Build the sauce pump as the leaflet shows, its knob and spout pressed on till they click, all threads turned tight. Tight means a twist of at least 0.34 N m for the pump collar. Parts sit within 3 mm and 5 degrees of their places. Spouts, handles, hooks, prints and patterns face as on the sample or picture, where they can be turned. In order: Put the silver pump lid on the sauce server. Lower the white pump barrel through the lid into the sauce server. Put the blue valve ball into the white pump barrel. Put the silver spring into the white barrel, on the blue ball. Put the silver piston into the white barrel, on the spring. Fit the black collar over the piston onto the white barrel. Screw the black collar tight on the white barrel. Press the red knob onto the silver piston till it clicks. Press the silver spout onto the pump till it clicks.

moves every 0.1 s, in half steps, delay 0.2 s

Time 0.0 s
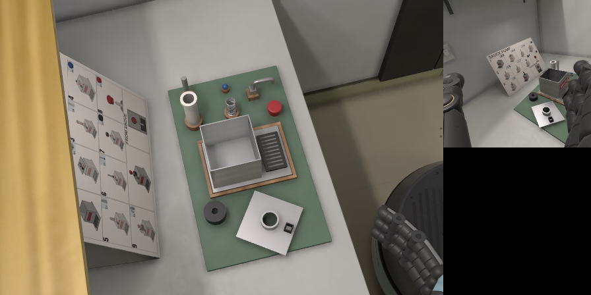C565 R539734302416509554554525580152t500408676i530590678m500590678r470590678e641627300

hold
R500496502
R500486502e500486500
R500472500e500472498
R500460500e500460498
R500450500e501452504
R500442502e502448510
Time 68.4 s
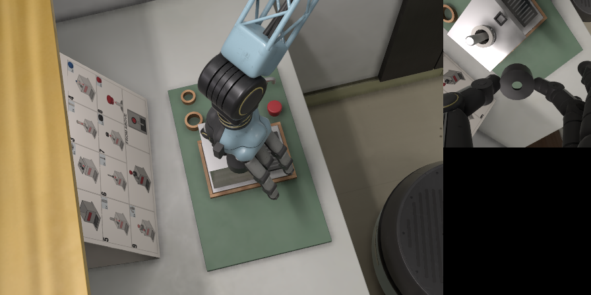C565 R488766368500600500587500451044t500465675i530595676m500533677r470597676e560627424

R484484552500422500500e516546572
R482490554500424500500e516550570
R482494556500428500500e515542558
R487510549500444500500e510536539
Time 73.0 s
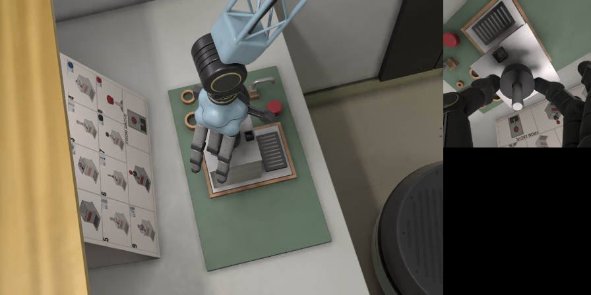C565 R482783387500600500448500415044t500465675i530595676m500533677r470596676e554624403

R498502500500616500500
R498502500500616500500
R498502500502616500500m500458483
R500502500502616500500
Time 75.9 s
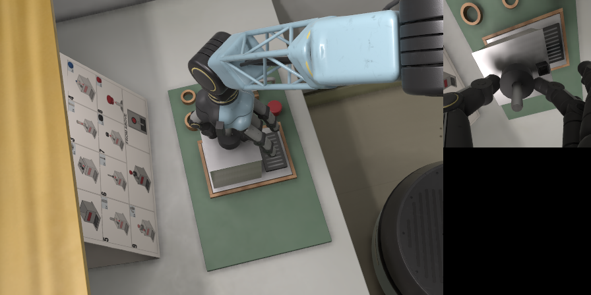C565 R482783387500600500599500485047t500464675i530595676m500534678r470596676e552634340

R500500500500478500500t500498500m500501500
R500500500500456500500t500494500i500508496m500506500r500508496
R500500502500428500500t500492500i500517491m500508500r500516491
R501498504500408500500t500495500i500517490r500521487
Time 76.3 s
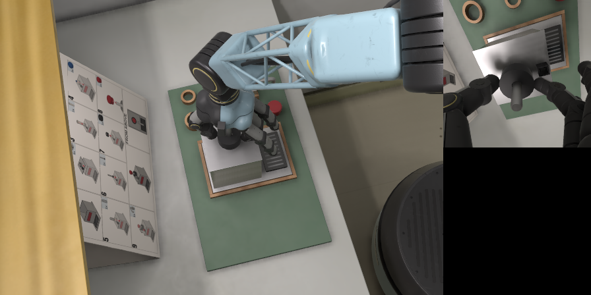C565 R482783387499600500600501492050t500462675i530595676m500535678r470596676e552633341

R500498502500400500500i500516489m500503500r500518487
R498498500500400500500i500514489m500500501r500513490
R500500500500398500500i500512491m500499500r500505496
R498500500500396500500t500500501r500505496
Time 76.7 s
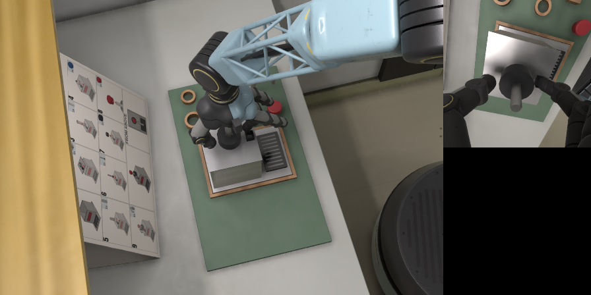C565 R482783387499600500587500549063t500456675i530612667m500542678r470617664e552629349

R500500502500394500500r500504496
R500500500500392500500i500501499
R500500500500390500500r500504497
R498498500500388498500
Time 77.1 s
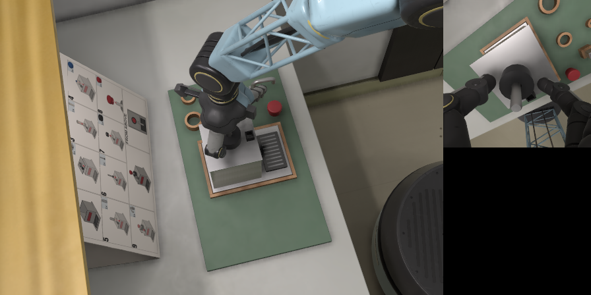C565 R482783387499600501530499595062t500456676i530624657m500541678r470622660e552625359

R500500500500388498500
R500500500498388500500i500502498r500502498
R500500500498386500500
R500498500500384500500
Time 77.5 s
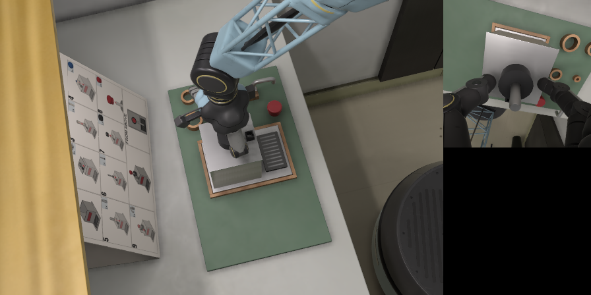C565 R482783387500600501452499588062t500456676i530623659m500541678r470624657e552623371

R500500498500384500500i500503497
R500500498500384498500
R500500500500384498500
R500500500500386500500
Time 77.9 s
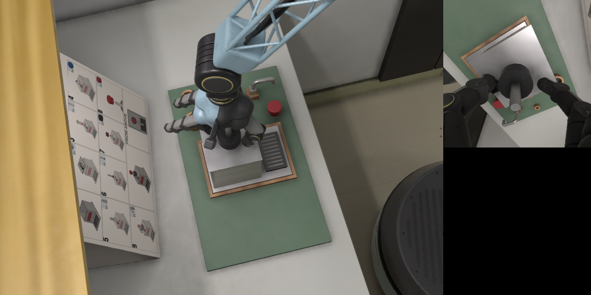C565 R482783387499600501403499524062t500456676i530623659m500541678r470625656e553621383

R502500500500388500500
R502500500500390500500
R502500500500390498500
R502500500500392498500
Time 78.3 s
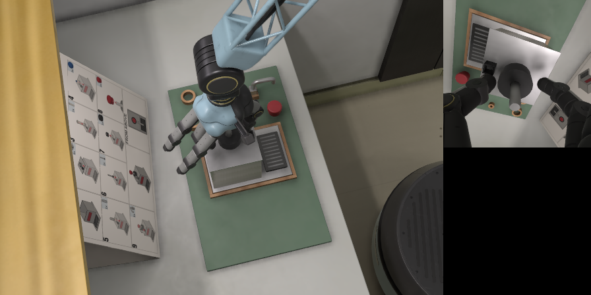C565 R482783387499600501417500445062t500456676i530623659m500541678r470625656e553622395

R500500500500392500500
R500500500498394500500
R502500500500394500500
R502500502500396500500
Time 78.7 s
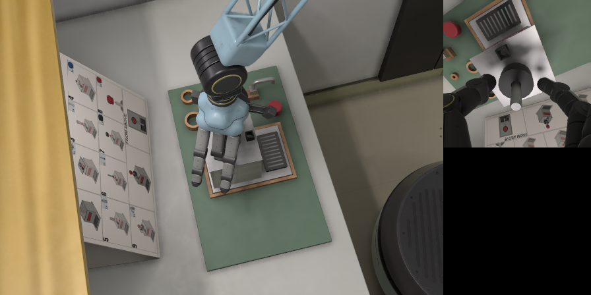C565 R482783387500600501480501402062t500456676i530623659m500541678r470625656e554625406

R502502500500398500500
R500500500500400498500
R500500500500400498500e506530554
R500500500500402500500
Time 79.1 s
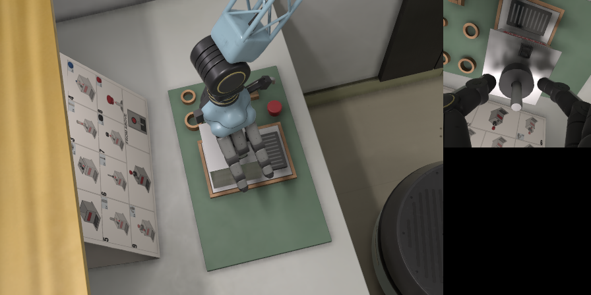C565 R483783387499600501553501415062t500456676i530622659m500541678r470625656e556629417

R502500502500404500500e510536559
R502502500500404500500e514560585
R500502502500410500500e517582599
R498500502498426500500e515570577
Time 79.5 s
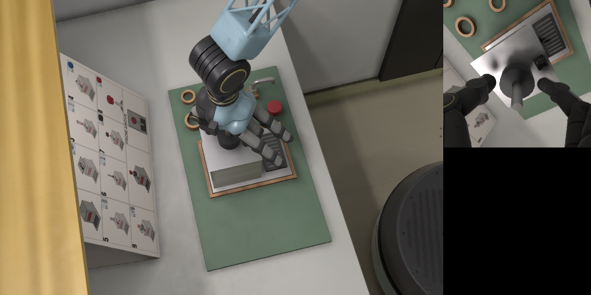C565 R483783387500600501595500470062t500456676i530622659m500541678r470625656e557635428

R498498500498448500500
R500500498500474500500
hold
hold
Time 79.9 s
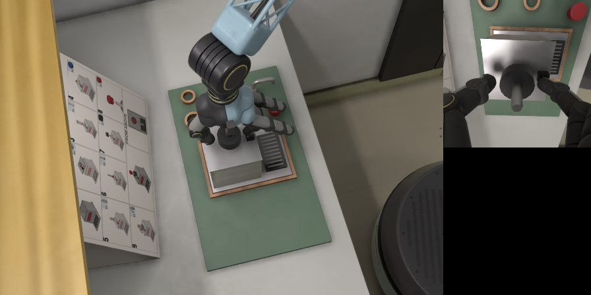C565 R483783387500600500597500523062t500456676i530622659m500541678r470625656e560648443

hold
R502500500500500500500t500503500i500502498m500497500
R502502500500502500500t500507500m500494500
R502502500500522500500t500510500m500491500
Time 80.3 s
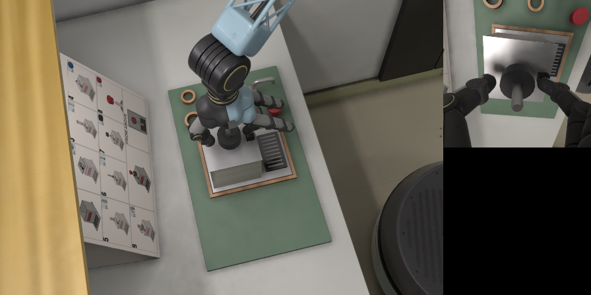C565 R483783387500600500596500527062t500456676i530622659m500541678r470625656e560648443

R502500500500546500500t500505500m500495500e498490492
R500498498500568500500t500506500m500495500
R502500498500582500500t500506498m500492498r500499501e492460459
R500500500500590500500t500518495i500499500m500474492r500493506e489450445
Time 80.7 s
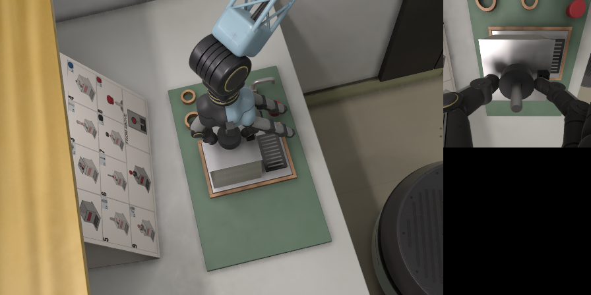C565 R483784387500600500599500512049t500462676i530621660m500535678r470625656e560647442

R500498500500594500500t500528490i500496503m500459483
R500498500500596500500t500528490i500493506r500493506
R500498500500596500500i500494505m500461484r500492506
R500498498500594500500t500526492i500495503m500463486r500492506
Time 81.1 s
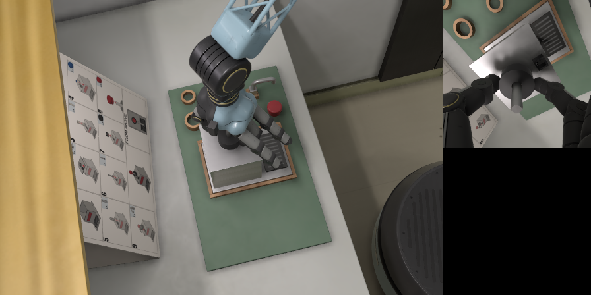C565 R483784387500600500587500451045t500464676i530617663m500533678r470620661e558639433

R500498498500594500500t500525492i500496503m500464486r500492506
R500498500500596500500t500524493i500498501m500465487r500492505e494476460
R500498500502598500500i500501499m500466488r500492505
R500498500502600500500t500523493r500492505
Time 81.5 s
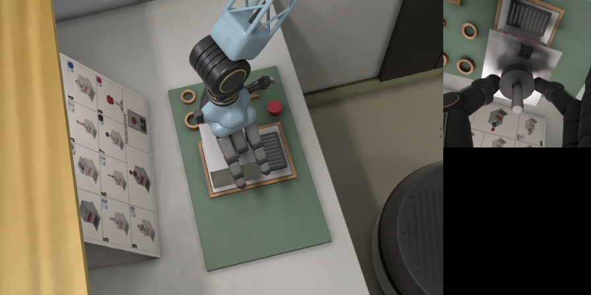C565 R483784387500600500537500407044t500465675i530607671m500533677r470612667e556633424

R500498498500602500500i500497502m500467488r500492504
R500498500500604500500i500495503r500494503
R500498500500606500500e494482450
R500498500502608500500t500522493i500498501r500496502
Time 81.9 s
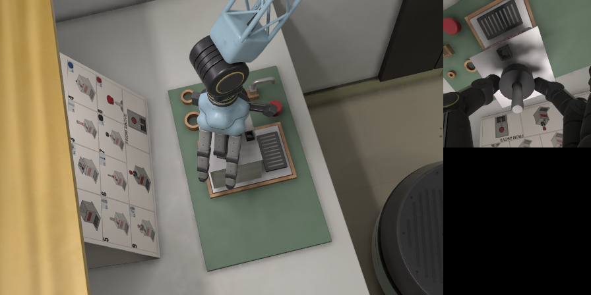C565 R482784387500600500466500406045t500465676i530608670m500533678r470603673e555628415

R500498500502608500500i500498501r500496502
R500498500500608500500
R500498500500610500500
R500498502500612500500t500523493i500498501r500498500
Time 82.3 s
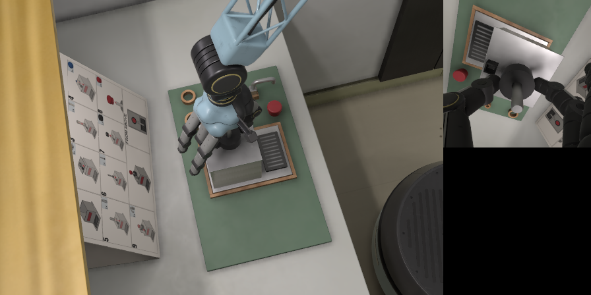C565 R482784387500600500410500456045t500465676i530603673m500533677r470597675e554625404

R500498500502612500500e495492444
R502498500502614500500
R502498502500616500500i500498501
R502498502500618500500
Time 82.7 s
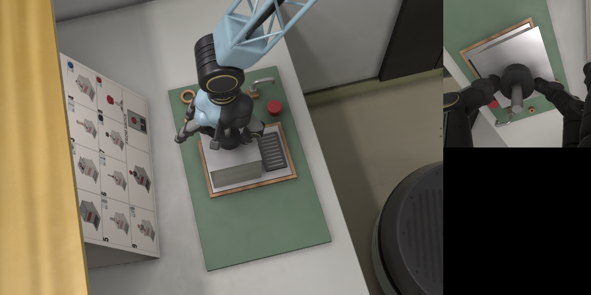C565 R482784387499600500406499533045t500465676i530601674m500533678r470594676e553623393

R500498502500618500500
R500498500500616500500
R500498500500616500500
R502498500500614500500
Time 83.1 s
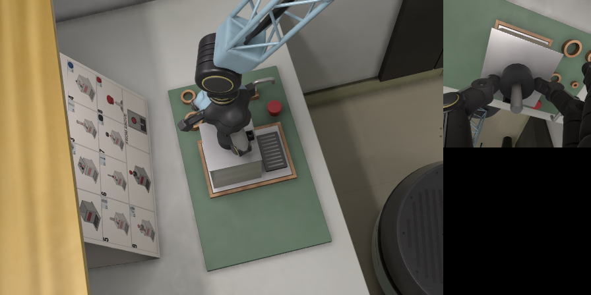C565 R482784387500600500462500593045t500465676i530600674m500533678r470594676e552622380

R502498500502612500500
R502500500502612500500e499512443
R500500500500610500500
R500498502500608500500
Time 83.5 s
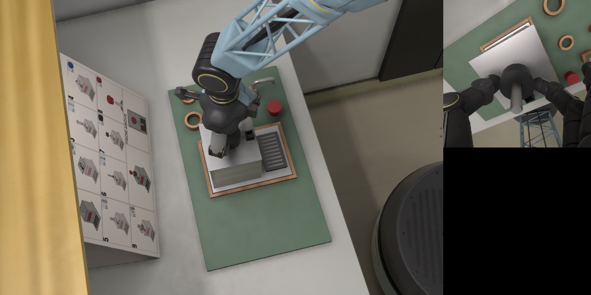C565 R482784387500600500542500591045t500465676i530600674m500533678r470594676e552624368

R500498500500606500500
R500498498500604500500
R502498500500594500500
R500498500502576500500
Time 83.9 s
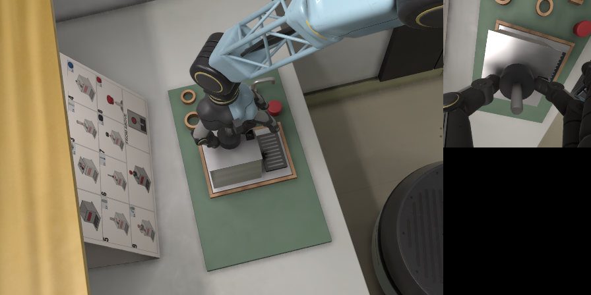C565 R482784387500600500594500534045t500465676i530600674m500533678r470594676e552627357

R500498500502552500500
R500498500500524500500
hold
hold
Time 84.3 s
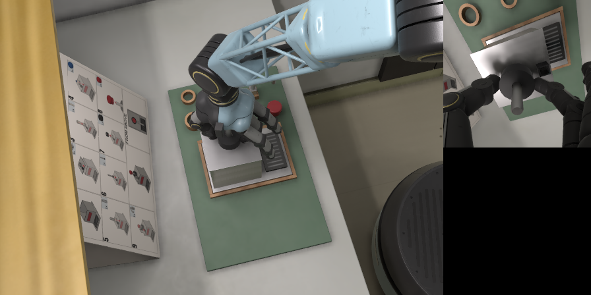C565 R482784387500600501598500479045t500465676i530600675m500533678r470594676e552630348

hold
hold
R502496500
hold
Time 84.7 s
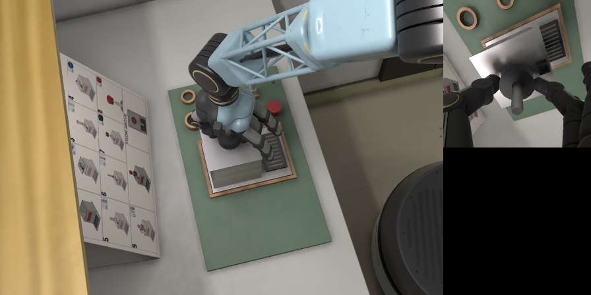C565 R482784387500600500597500477045t500465676i530600675m500533678r470594676e552630348

hold
R500496498
hold
R500496500t500519495i500499500m500472491
Rt500508498m500488497
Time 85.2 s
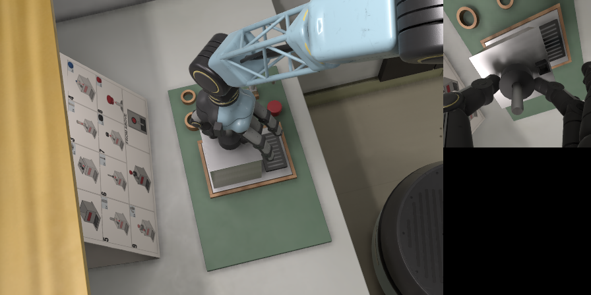C565 R482784387500600500597500477045t500465676i530600675m500533678r470594676e552630348

R500498502500498500500t500499500i500501500m500499500
Ri500501500m500501500
Rt500499500
R502498500500498502500
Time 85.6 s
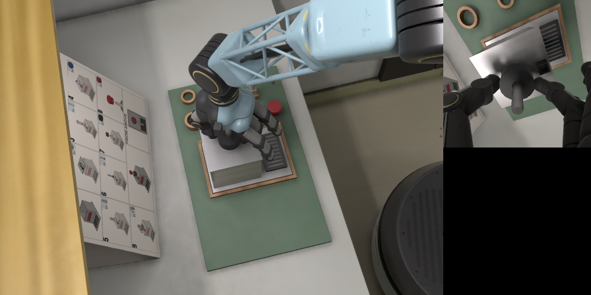C565 R482784387500600500598500478048t500463676i530600674m500534678r470594676e552630348

R502498500500496500500t500498500i500501499m500502500r500502499
R500498500500482500500t500494500i500507496m500506500r500509496
R500498500500462500500t500493500i500514491r500519490
R500500500500434500500t500495500i500518487r500518490
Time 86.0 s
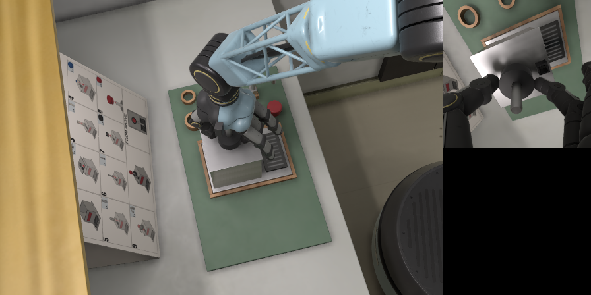C565 R483784387500600500598500480051t500461676i530600674m500536678r470595676e552630348

R500500502500412500500t500498500i500516488r500516489
R500500502500398500500i500512491r500513490
R500498502500392500500i500507494m500501500r500510492
R500498500500390500500
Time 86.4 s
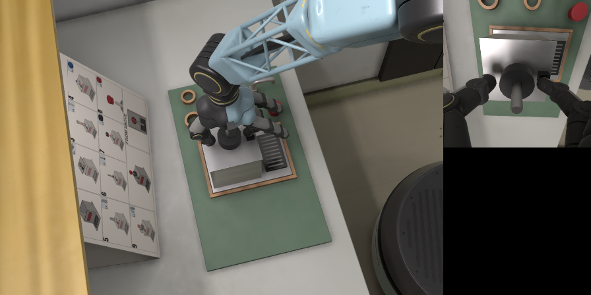C565 R482784387500600500595500531061t500456676i530619662m500541678r470615664e552628354

R500498500500390500500i500501499r500504497
R500500500500390500500i500505496
R500500502498388500500i500505496
R500500500498388500500e501492569
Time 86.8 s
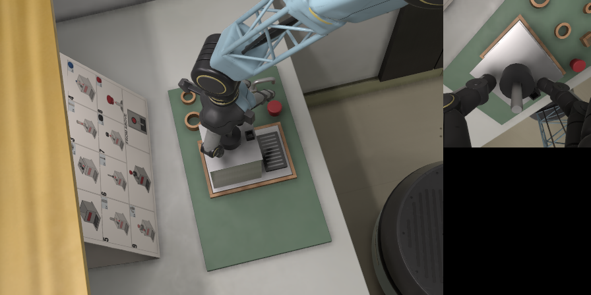C565 R482783387500600501545499589061t500456676i530620661m500541678r470624657e552624365

R498498502500386500500
R500498500500386500500
R500498498500386500500
R500500498500386498500
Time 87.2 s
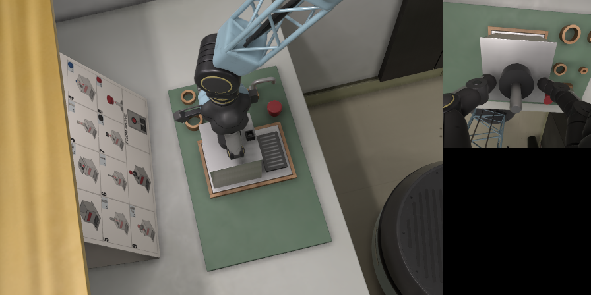C565 R482784388499600501466499594061t500456676i530624658m500541678r470625657e552622377

R500500500500386498500
R500500500500386500500e503506569
R502500500498386500500
R500500500498388498500
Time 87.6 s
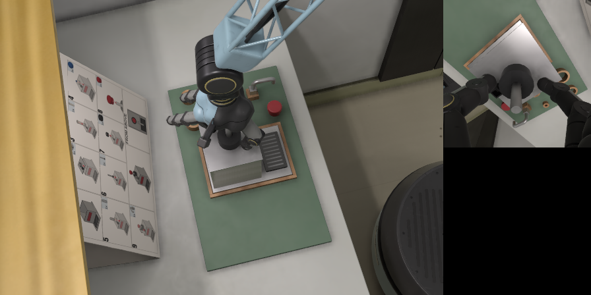C565 R482784387500600501408499539061t500456676i530623658m500541678r470625657e553622389

R500500500500390498500
R500500498500390500500
R502500500500390500500
R502500502500392500500
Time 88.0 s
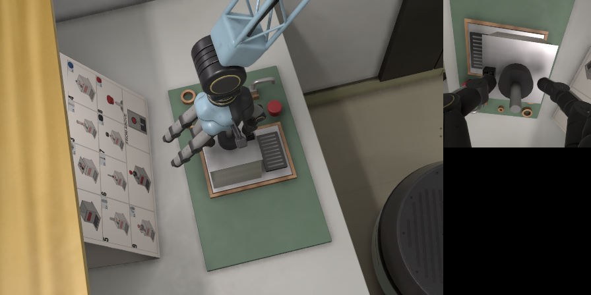C565 R482784387500600501408500460061t500456676i530623658m500541678r470625657e554624402

R502500500500394500500
R502500498500396500500
R502500500500398500500
R502500502500400498500
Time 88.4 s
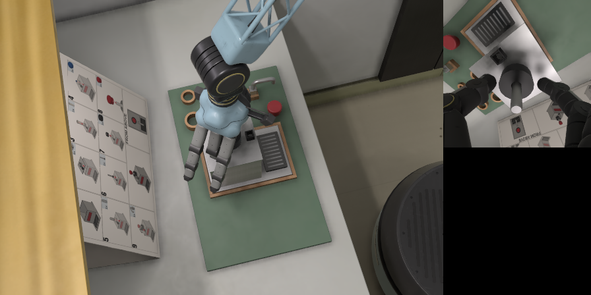C565 R483784387499600501463500407061t500456676i530623658m500541678r470625657e555627413

R500502500500402498500e507532556
R500500500500402500500
R500500500498410500500
R502498500498428500500
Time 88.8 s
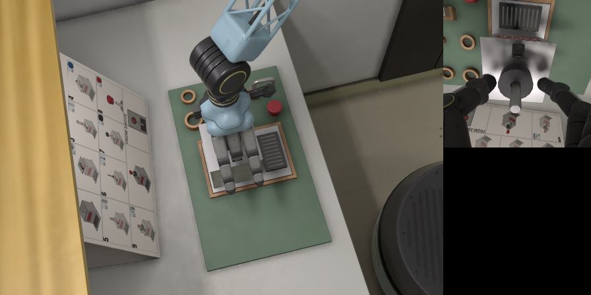C565 R483784387500600501533501406062t500456676i530623658m500541678r470625657e556632423

R500500500500452500500
R500500500500476500500
hold
hold
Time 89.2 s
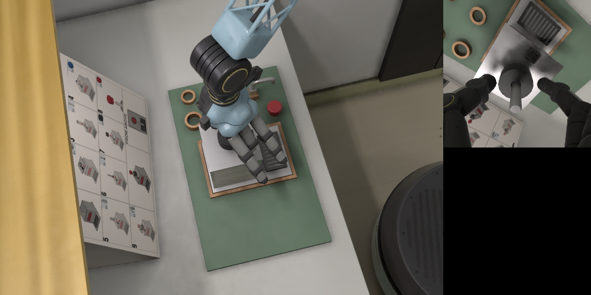C565 R483784387500600500572500431062t500456676i530623658m500541678r470625657e557636430

hold
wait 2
R502502500
hold
R500502500
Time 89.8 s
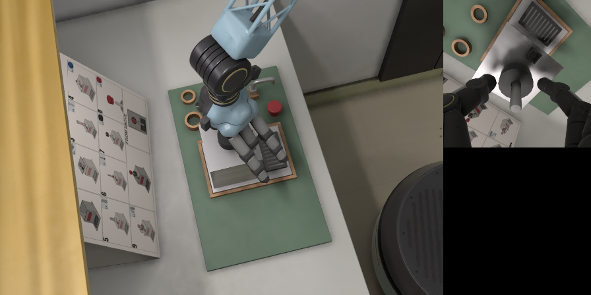C565 R483784387500600500573500431062t500456676i530623658m500541678r470625657e558637430

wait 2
Rt500501500m500499500
R498500502500502500500t500505500m500495500
R498500502500518500500t500508500m500492500
R498500500500542500500t500505500m500495500
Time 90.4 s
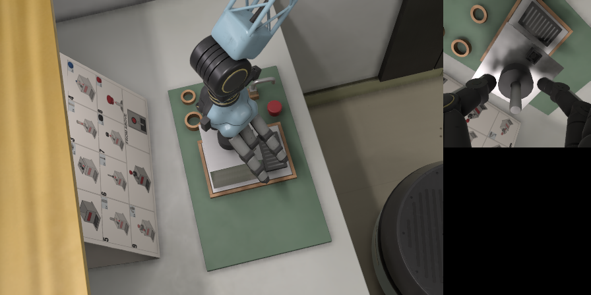C565 R483784387500600500573500431061t500457676i530623658m500541678r470625657e557637430

R500500498500568500500t500505500m500495500
R500500498500586500500m500498500
R500500500500596500500t500514496i500499501m500479494r500496504e492478459
R498500500502600500500t500526492i500496504m500462486r500493506
